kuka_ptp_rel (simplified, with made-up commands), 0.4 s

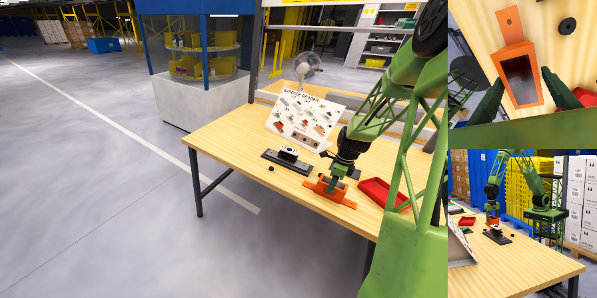R joints 1 32 118 0 31 -73, 731 -14 56, -1 0 -100, 95 -30 0, 72. Torso joints 608. Base. Camera 22 226 666, 76 29 -58, 35 -93 0

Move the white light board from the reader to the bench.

PTP_REL {A1 0.00, A2 -0.56, A3 -0.29, A4 0.00, A5 0.85, A6 0.00}
